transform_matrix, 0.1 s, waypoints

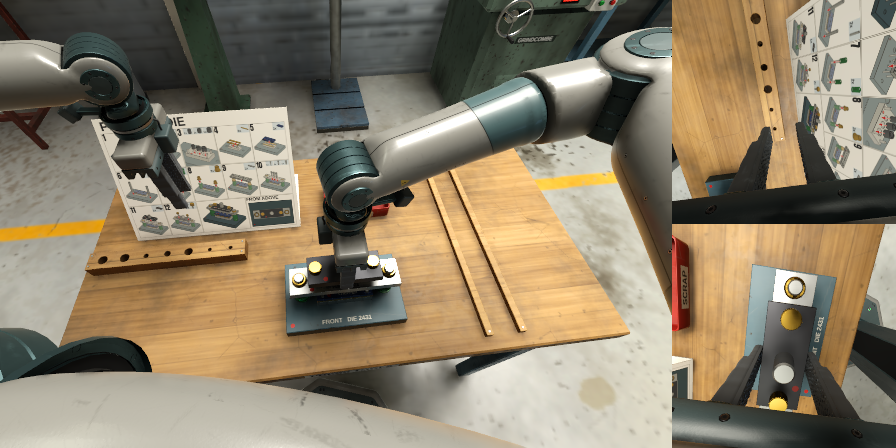R 386 53 146, 0 0 -100, -95 -31 0, 58. L 449 401 208, 0 0 -100, 95 31 0, 34. Base. Head 12 56. Camera 126 17 689, 54 11 -83, 20 -98 0
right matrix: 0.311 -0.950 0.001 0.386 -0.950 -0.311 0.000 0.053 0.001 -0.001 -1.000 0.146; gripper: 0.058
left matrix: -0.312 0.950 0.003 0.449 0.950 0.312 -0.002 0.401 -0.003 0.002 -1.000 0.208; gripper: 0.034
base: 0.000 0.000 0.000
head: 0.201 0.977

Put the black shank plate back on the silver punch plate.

right matrix: 0.301 -0.954 0.002 0.384 -0.954 -0.301 -0.003 0.051 0.004 -0.001 -1.000 0.138; gripper: 0.048
left matrix: -0.312 0.950 0.001 0.449 0.950 0.312 -0.002 0.400 -0.002 0.000 -1.000 0.208
head: 0.199 0.974
